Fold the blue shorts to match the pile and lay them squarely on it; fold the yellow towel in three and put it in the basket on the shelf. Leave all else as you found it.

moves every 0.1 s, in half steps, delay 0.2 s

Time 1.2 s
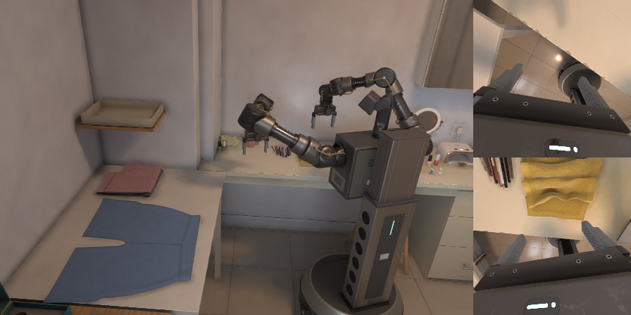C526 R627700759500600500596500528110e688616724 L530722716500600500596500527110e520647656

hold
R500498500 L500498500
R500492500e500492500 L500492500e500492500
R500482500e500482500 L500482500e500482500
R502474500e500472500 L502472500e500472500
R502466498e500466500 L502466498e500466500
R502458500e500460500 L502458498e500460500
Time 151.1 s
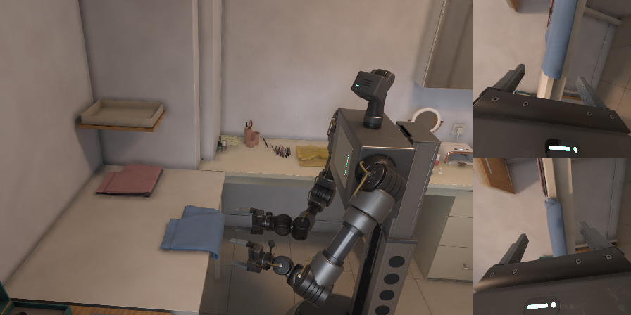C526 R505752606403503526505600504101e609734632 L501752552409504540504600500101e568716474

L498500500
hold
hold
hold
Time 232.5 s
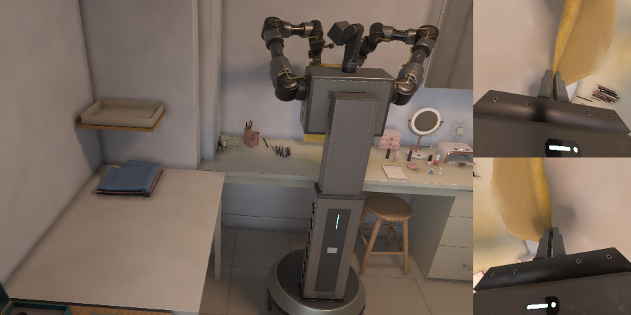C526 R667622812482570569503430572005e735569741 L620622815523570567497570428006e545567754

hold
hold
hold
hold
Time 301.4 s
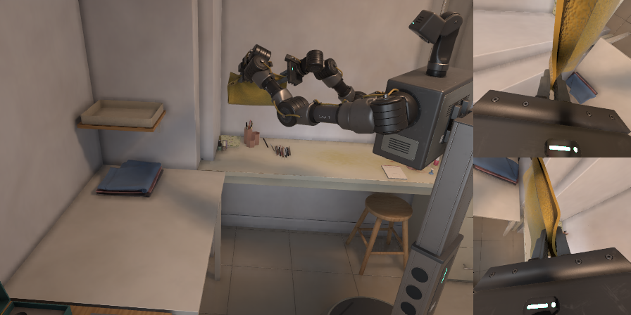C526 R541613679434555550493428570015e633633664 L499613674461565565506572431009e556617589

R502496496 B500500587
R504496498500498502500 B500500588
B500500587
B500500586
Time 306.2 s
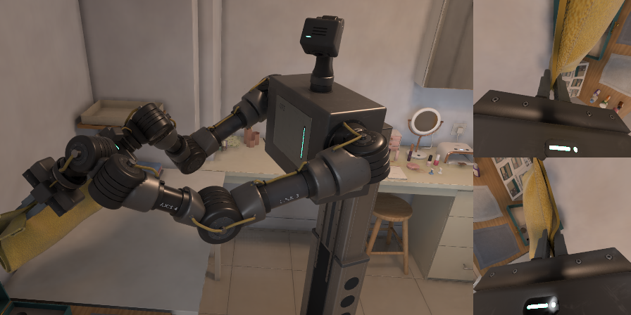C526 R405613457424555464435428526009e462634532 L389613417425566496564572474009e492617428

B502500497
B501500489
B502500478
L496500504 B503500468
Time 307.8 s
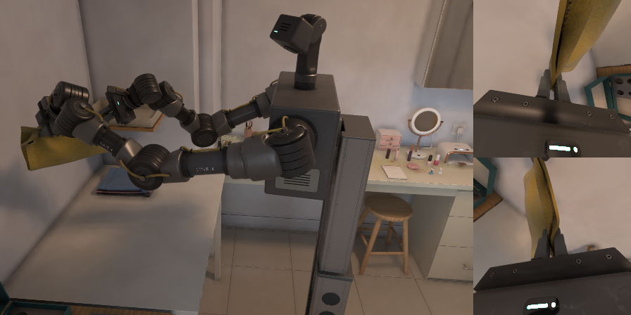C526 R388613559417555511460428557009e476634590 L353613534435566537540572443009e444617487

R502498500500502500500 B507500427
B506500434
B506500441
R502498494 L500498494 B505500449
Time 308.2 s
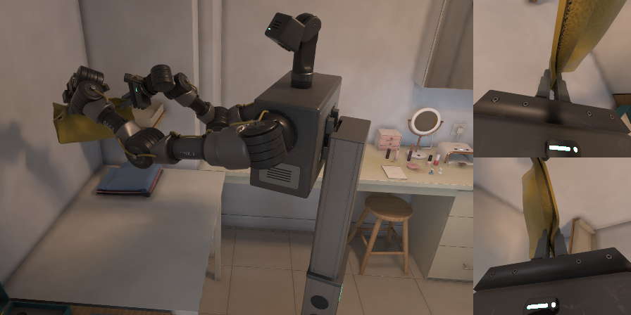C526 R397613597422555529473428564009e489634608 L358613581444566551527572436009e436617514

B504500458
B503500468
R500498496 B503500478
L498500494 B502500489
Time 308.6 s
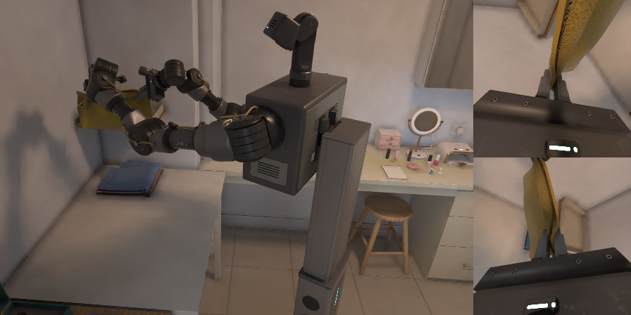C526 R407613618426555539482428567009e500634618 L365613607451566557518572433009e435617531

R498500494 L496500492
hold
R500498496 L500498496
hold
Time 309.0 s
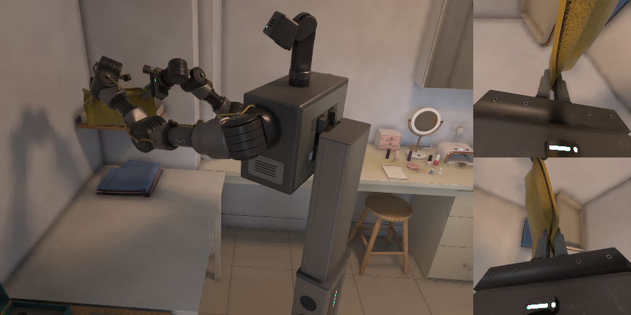C526 R408613621427555541483428568009e501634619 L366613610452566559517572433009e434617534

hold
hold
hold
hold
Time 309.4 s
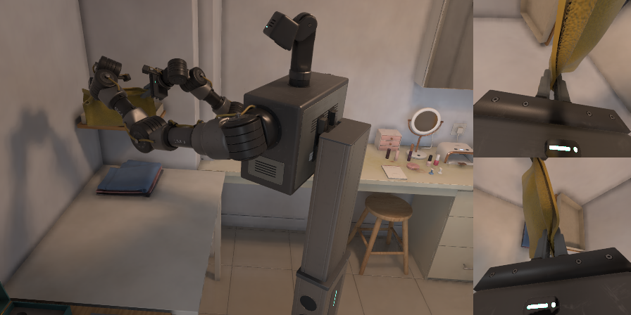C526 R408613621427555540483428568009e501634619 L367613610452566558517572433009e434617534

R502498498
hold
R502500500500500500500 L502500500500500500500
hold
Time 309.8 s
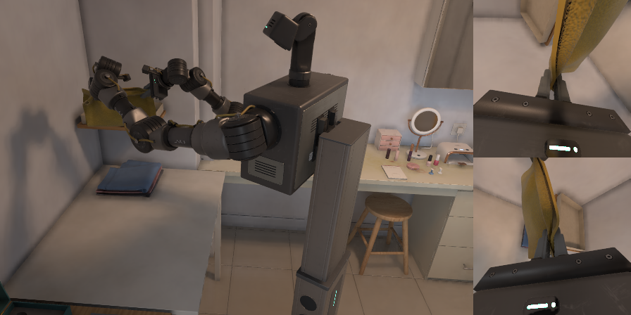C526 R408613620427555541483428568009e501634619 L366613610452566559517572433009e434617534

hold
L500498500
hold
hold
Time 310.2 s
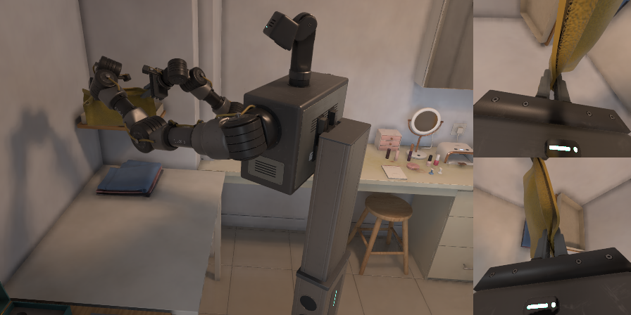C526 R408613620427555540483428567009e501634619 L367613610452566558517572433009e434617534

hold
hold
hold
R500498500
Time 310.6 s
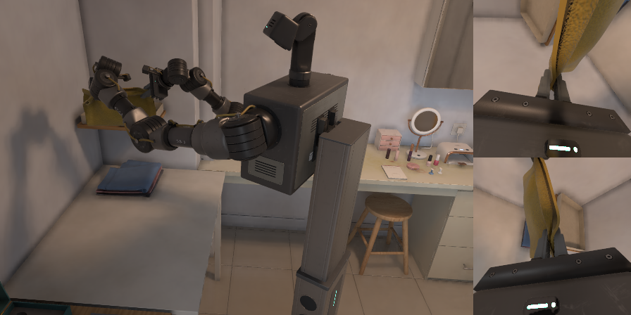C526 R408613620427555540483428567009e501634619 L367613610452566558517572433009e434617534

hold
hold
hold
hold
hold
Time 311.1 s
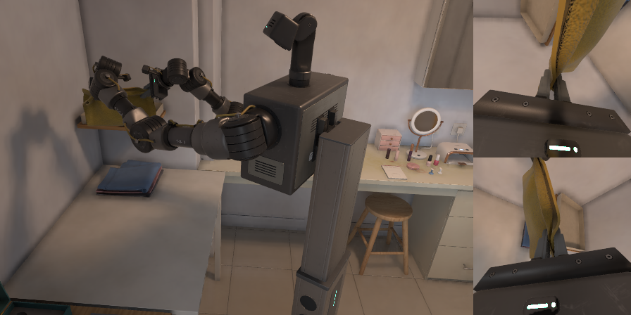C526 R408613620427555540483428567009e501634619 L367613610452566558517572433009e434617534

B503500498
B510500494
B520500487
B531499480
R493506512 B542499473
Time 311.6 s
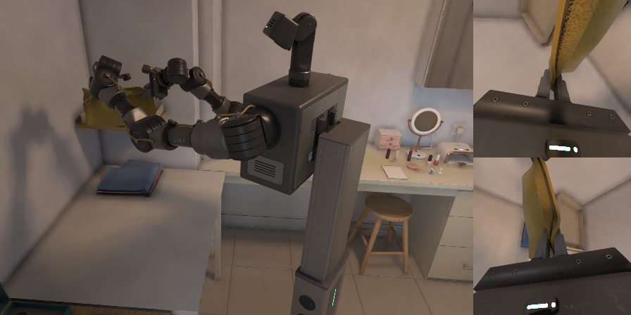C526 R407612622427555541484428567009e499634622 L366612612453565559516572433009e431617538

L493508514 B550499469
R498506510 B555498467
B559498463
L502498500500502502500 B560498464
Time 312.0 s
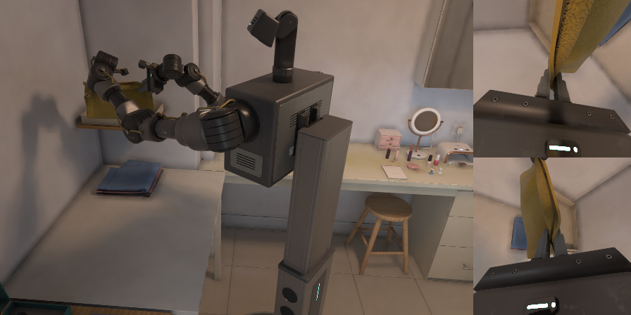C526 R400613646431555547489428569009e492634639 L358613639458566562511572432009e417617561

R504496498500502502500 B560498465
B557498465
R502500502 B552498468
B545498473
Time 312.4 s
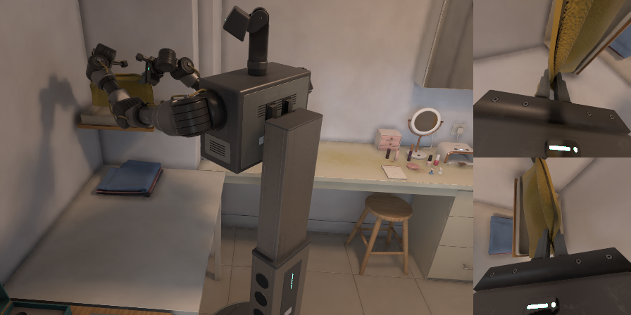C526 R394613677436555554497428569009e484634661 L351613676465566567503572431009e401617591

B538499479
R506494492 B528499485
R503494488 L503494488 B516499491
B506500496
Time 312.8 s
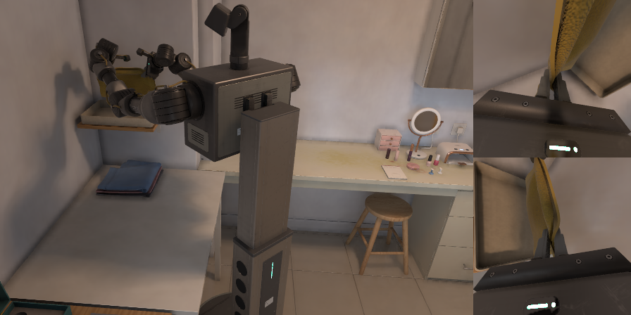C526 R391614702441555559502428570009e481634675 L348614703470566569498572431009e393617612

hold
L504492492
hold
hold
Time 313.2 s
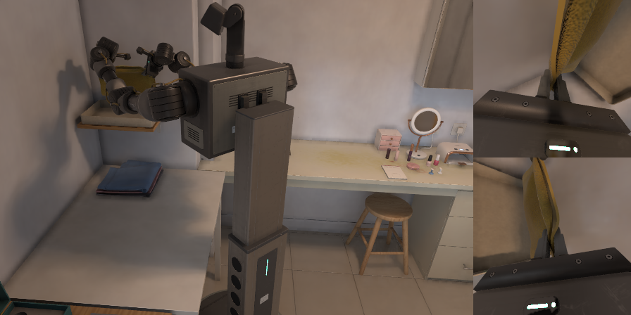C526 R391613704441555560503428569009e480634677 L348613705471566570497572431009e392617614

hold
hold
R502498498500500500500
hold
